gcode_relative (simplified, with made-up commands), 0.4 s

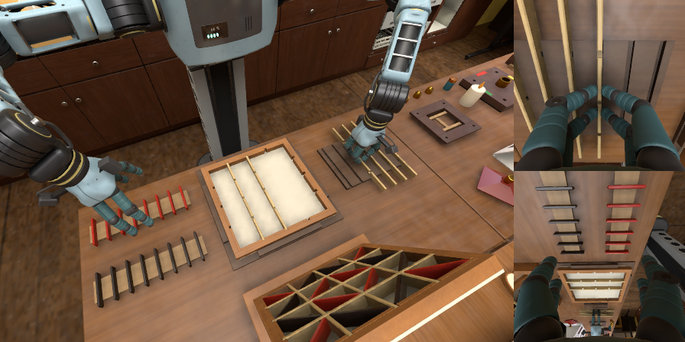R 445 -353 172, 0 30 -95, -100 1 0, 112, tips 19 -66 131, 19 66 131, -19 66 131, -19 -66 131. L 478 251 25, 0 0 -100, -1 -100 0, 2, tips 19 9 131, 19 -9 131, -19 -9 131, -19 9 131. Base. Camera 767 -214 622, -51 22 -83, 42 91 -1

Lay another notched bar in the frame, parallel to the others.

T2 G91 G1 X-0.3 Y-0.8 Z8.2 A0.0 B0.0 C0.0 S0.0
T2 M100 (thumb) 0.0 -16.2 -12.5
T2 M100 (index) 0.0 22.0 -20.9
T2 M100 (middle) 0.0 21.8 -21.6
T2 M100 (ring) 0.0 -22.6 -22.5
